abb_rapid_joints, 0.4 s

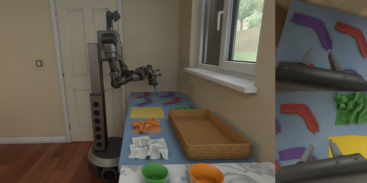R joints 3 -7 6 112 -26 -91 9, 492 -209 949, 40 7 -91, 17 -99 0, 50. L joints 12 5 -28 102 28 -86 -2, 542 165 949, 45 -2 -89, -4 -100 0, 51. Torso joints 931. Base. Camera 303 -1753 1299, 0 98 -22, 100 -1 -2
T_ROB_R: MoveAbsJ [3.0,-7.1,6.1,111.7,-26.1,-91.0,8.9], vmax, fine, tool0;
T_ROB_R: g_MoveTo 50.4;
T_ROB_L: MoveAbsJ [12.1,4.7,-27.7,102.1,28.5,-85.8,-2.4], vmax, fine, tool0;
T_ROB_L: g_MoveTo 50.5;
Set_torso [931.1];
Set_base [0.0,0.0,0.0];

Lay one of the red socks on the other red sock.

T_ROB_R: MoveAbsJ [8.5,-8.2,6.4,105.3,-27.3,-90.0,5.0], vmax, fine, tool0;
T_ROB_L: MoveAbsJ [19.6,-2.8,-24.8,88.4,24.7,-78.6,-3.4], vmax, fine, tool0;
Set_base [0.1,0.0,0.0];
